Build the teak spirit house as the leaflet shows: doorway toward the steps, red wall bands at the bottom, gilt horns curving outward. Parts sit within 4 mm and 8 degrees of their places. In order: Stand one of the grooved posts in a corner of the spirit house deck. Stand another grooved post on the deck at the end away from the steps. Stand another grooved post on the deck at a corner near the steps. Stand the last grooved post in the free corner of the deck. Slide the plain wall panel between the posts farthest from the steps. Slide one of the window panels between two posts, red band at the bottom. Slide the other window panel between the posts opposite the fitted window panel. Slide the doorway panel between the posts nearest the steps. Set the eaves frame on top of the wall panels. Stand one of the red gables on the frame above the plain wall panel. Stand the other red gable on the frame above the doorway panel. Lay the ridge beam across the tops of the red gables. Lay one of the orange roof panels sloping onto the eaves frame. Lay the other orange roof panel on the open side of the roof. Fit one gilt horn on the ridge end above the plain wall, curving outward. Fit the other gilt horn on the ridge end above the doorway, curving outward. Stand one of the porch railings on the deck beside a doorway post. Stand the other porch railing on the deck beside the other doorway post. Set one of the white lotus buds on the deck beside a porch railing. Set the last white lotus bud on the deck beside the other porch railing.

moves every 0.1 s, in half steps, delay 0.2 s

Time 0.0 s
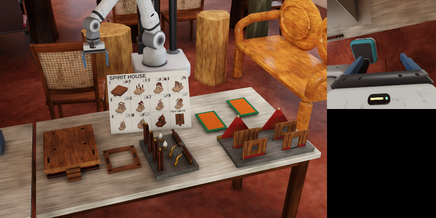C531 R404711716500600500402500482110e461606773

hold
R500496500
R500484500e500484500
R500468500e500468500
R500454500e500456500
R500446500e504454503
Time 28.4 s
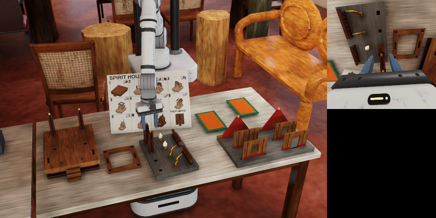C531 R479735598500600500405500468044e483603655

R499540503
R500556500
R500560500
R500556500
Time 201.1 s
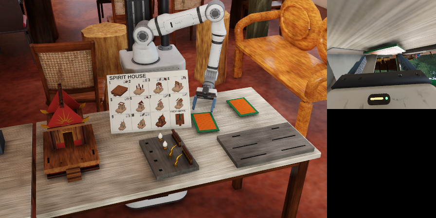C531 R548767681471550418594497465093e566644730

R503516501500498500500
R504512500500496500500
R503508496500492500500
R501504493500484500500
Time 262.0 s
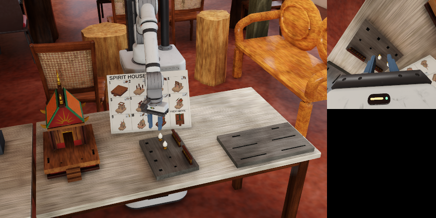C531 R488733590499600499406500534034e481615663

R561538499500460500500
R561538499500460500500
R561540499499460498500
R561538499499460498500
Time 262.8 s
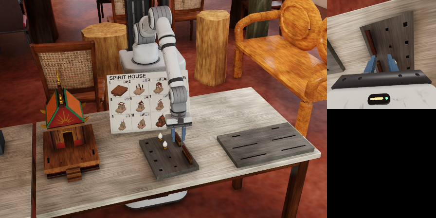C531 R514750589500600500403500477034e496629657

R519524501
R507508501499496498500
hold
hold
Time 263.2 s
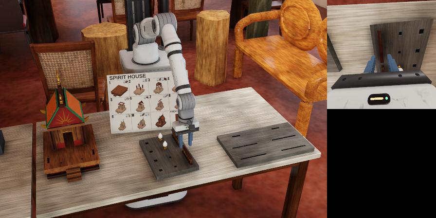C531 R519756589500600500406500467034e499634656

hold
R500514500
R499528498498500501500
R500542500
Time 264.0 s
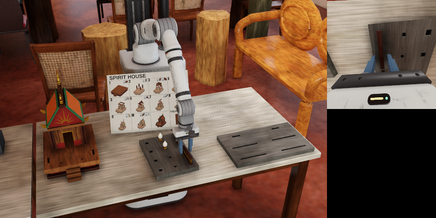C531 R519766589500600499406499467034e500641653

hold
hold
R500500500500500500466
hold
hold
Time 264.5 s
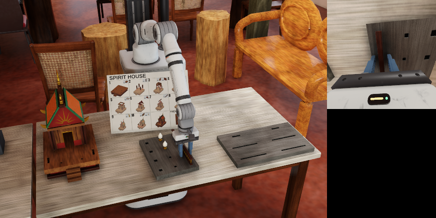C531 R519768589500600499406499467034e500643652

hold
hold
hold
hold
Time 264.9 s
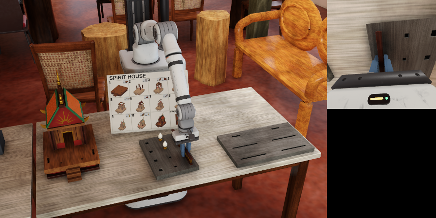C531 R519768589500600499406499467012e500643652

hold
R498478501
R498460501500504500500
R498452501500512500500
R496460502500522500500
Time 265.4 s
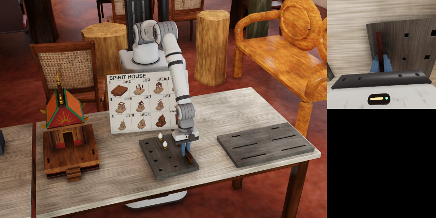C531 R519765589500600499405499467011e500640653

R491466500500532500500
R481470499500538500500
R470478500502540499500
R462486498502540499500
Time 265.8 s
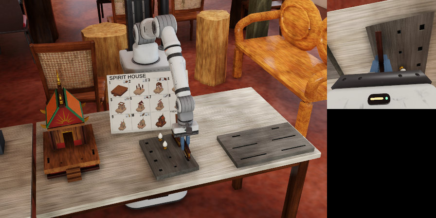C531 R517757589500600499401499489011e498634655

R458492498500538500500
R453494498500538500500
R452494499500540500500
R451496497500540500500
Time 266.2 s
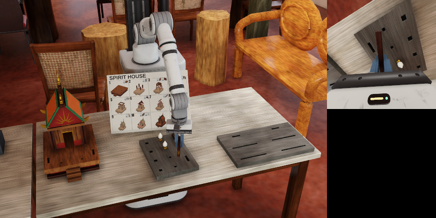C531 R509755589500600499401500513011e493631655

R452496496500538500500
R453496498500538500500
R453496498500540500500
R452496499500540500500
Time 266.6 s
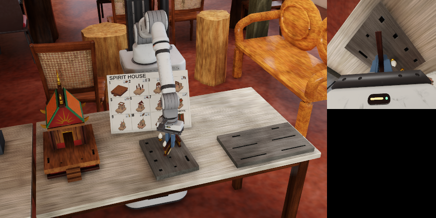C531 R499754588500600500409500541011e487630655

R453494498500540500500
R452494496500538500500
R452494496500538500500
R451496497500540500500
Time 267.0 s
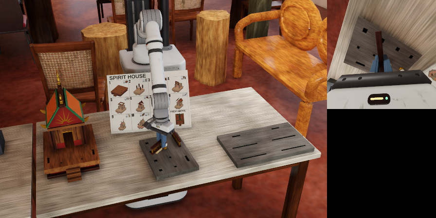C531 R490753587500600500424500566011e482629654

R452496499500540500500
R453496498500538500500
R453494498500538500500
R453494498500540500500
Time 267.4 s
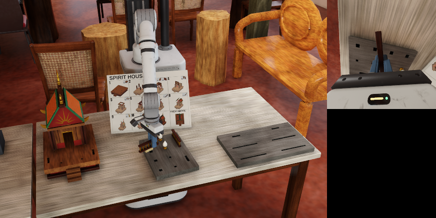C531 R478752587500600500449500586011e476628654

R452496499500540500500
R452496499500540500500
R452496496500538500500
R452494496500538500500
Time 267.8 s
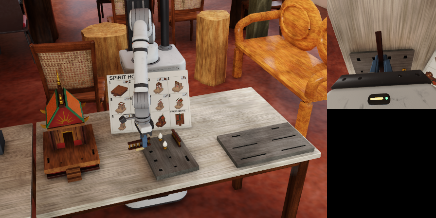C531 R469751586500600500472500596011e470628654

R453496498501540502500
R453496498500540500500
R453496498500538500500
R451494497500538500500
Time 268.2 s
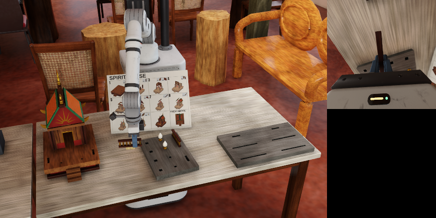C531 R458750586500600500504500600011e465628654

R452496499500540500500
R453496498500540500500
R453494498500538500500
R452494496500538500500
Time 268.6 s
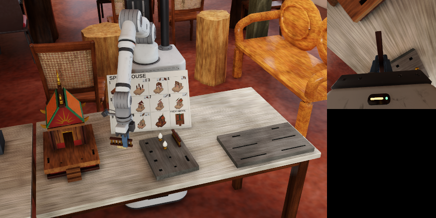C531 R448750585500600500532500595011e459629654

R451496497498540501500
R452496496498540501500
R453494498500538500500
R453494498500538500500
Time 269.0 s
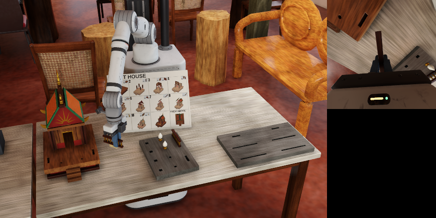C531 R438749585500600500558500582011e454630655

R452496499500540500500
R452496499500540500500
R453496498500540500500
R452496496500538500500
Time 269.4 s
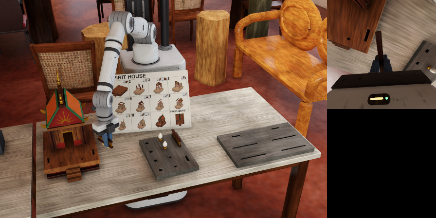C531 R430748584500600500576500565011e448631655

R453504498500538500500
R455512497500538500500
R462520498500530500500
R472522499501522502500
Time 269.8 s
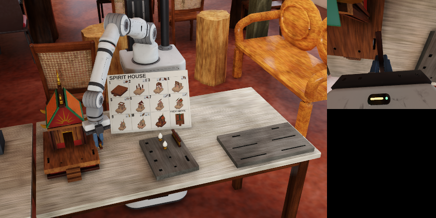C531 R420748584500600500591500541011e443635655

R486516499
R496506500500504500500
hold
hold
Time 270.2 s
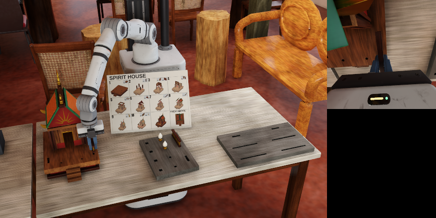C531 R415752583500600500596500528011e441638654

hold
hold
hold
R501508497
R502518495
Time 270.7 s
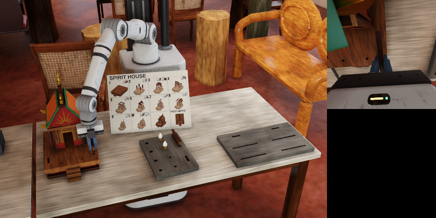C531 R415752583500600500596500528011e441638654

R502522495501500502500
R501520497
R500520500
R500524500
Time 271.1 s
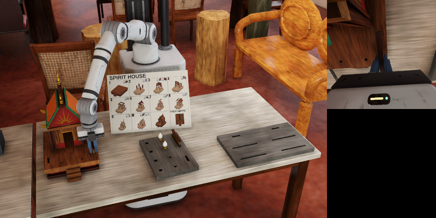C531 R415756583499600501596501528011e441642653

R500520500
hold
hold
R500502500499500498514
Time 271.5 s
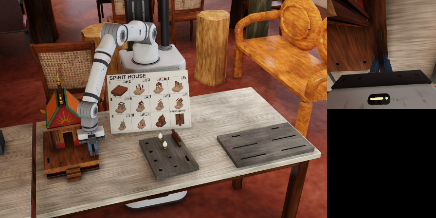C531 R415759583499600501596501528011e441644652

hold
hold
hold
hold
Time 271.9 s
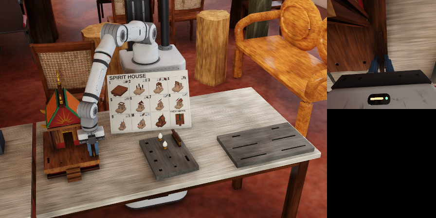C531 R415759583500600501596500528025e441644652

hold
hold
R500498500
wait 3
R500478500
R500454500
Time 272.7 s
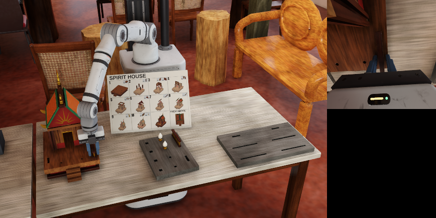C531 R415759583500600501596500528025e440644652

R500434500500496500500
R502428504501492502500
R508420507501480502500
R520418512500468500500
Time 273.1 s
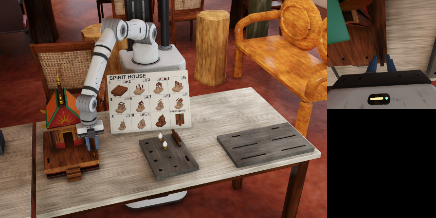C531 R415747583499600500595500530025e442636655

R536432524500460500500
R552450533500460500500
R570472546502460499500
R584486555502462499500
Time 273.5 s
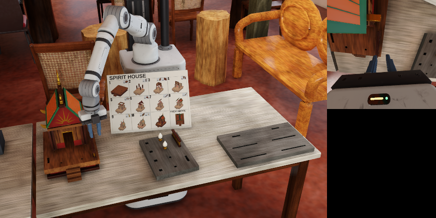C531 R422733587499600500584501554025e447622661

R590496558500462500500
R593498559500460500500
R596500560502460499500
R594498561502462499500
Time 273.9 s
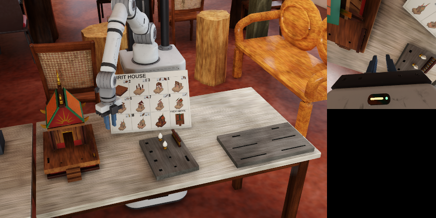C531 R443731600499600500563501578025e456611667

R594498561502462499500
R594498561500460500500
R594500561500460500500
R592500561502462499500
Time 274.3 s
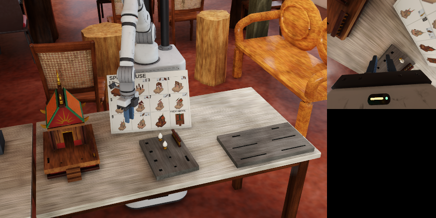C531 R460731611499600500542501591025e467603673

R593498563502462499500
R592498564502460499500
R592498564500460500500
R589500563499462498500
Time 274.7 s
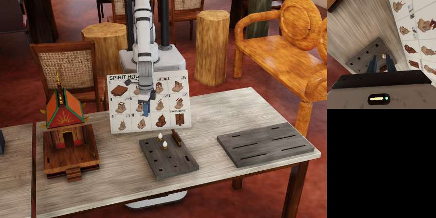C531 R480731624499600500514500599025e477597680

R590500565501462497500
R588498566502462499500
R589498568502460499500
R589500568500460500500
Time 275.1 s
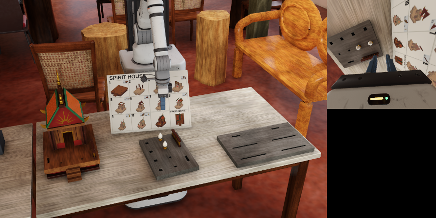C531 R499731637499600499486500599025e487593686

R587500569500462500500
R584498568502462499500
R584498568502460499500
R584500571502460499500
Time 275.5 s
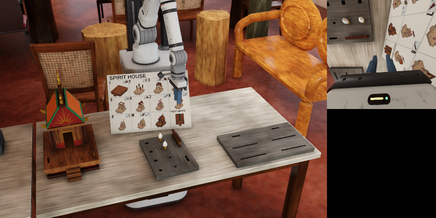C531 R517731652499600499459500591025e497591694

R585500572502462499500
R585498572501462497500
R583498573501462497500
R583498573502460499500
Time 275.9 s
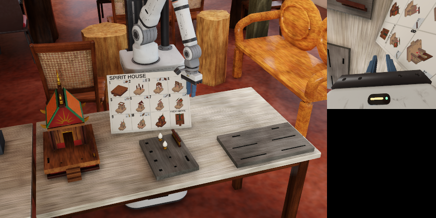C531 R535731667499600499435500576025e506590702

R583500573502460499500
R581500574500462500500
R580498577500462500500
R580498577502460499500
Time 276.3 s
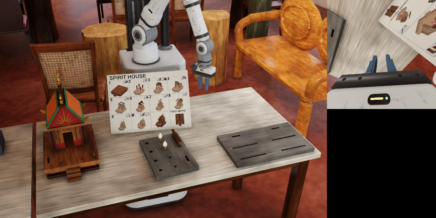C531 R552730682499600499416500554025e516590711

R580500577502460499500
R580500577502462499500
R579498580502462499500
R578498581502460499500
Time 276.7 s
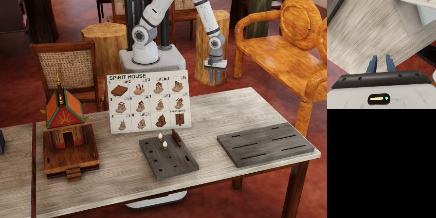C531 R571730700499600499403500525025e524592720

R575500580502460499500
R576500582502462499500
R576500582502462499500
R574498583502460499500
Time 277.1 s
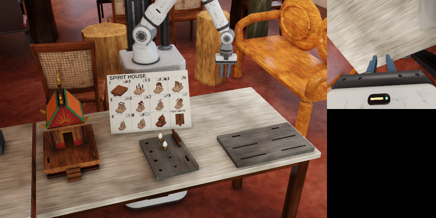C531 R585730715499600499400499500025e532596729

R572498584500460500500
R573498585500460500500
R572500586502462499500
R572500586502462499500
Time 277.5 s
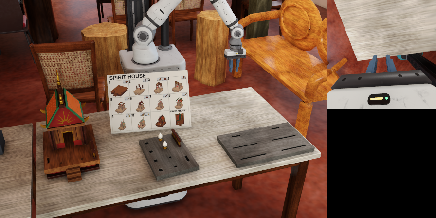C531 R602730735499600499405499468025e539601739

R572498586501460497500
R572498586502460499500
R570500587500462500500
R569500586500462500500
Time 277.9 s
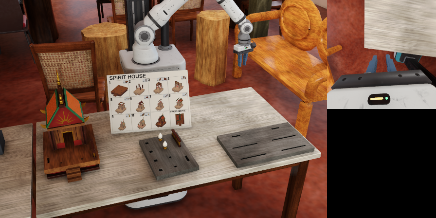C531 R615730751500600500416500445025e546608748

R569504586502460499500
R569510581502460499509
R566526576502462499500
R562542569500462500500
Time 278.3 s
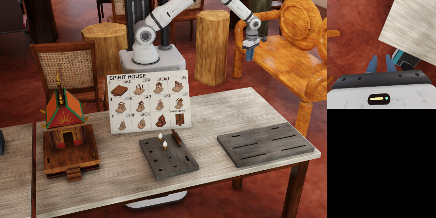C531 R632731770500600500438499422031e554619757

R556562561499462498500
R550574550501464497500
R538568536502470499500
R526552522502480499500
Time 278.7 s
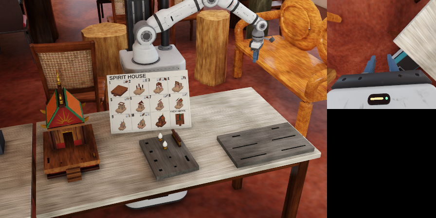C531 R642742782500600499458499409034e562638765

R512528509501490497500
R504510503
R502500499500500500500
hold
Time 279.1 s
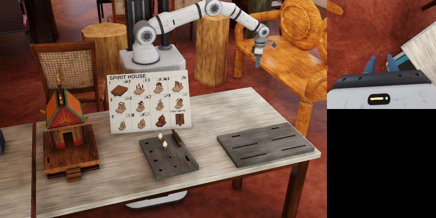C531 R645750785500600500467500406034e565646766

R500500500500500500500
hold
hold
hold
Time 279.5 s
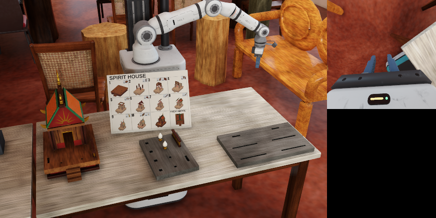C531 R645750785500600500467500406034e565647766

B499500496
B497500489
B495500479
R501500497 B493500467
B491501455
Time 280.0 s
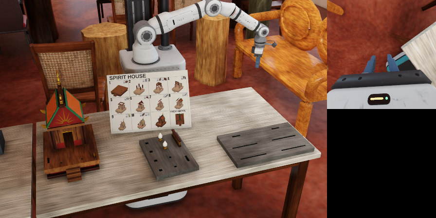C531 R645750784500600500467500406034e565647766

R501500497 B488501444
B486502434
R499500498 B484502423
R499500498 B482503414
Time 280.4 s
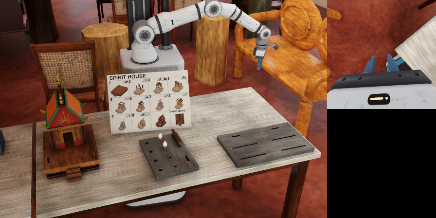C531 R646750772500600500459500409034e564647760

B480505408
R501500502 B479505401
B479504398
R497498495 B478507395
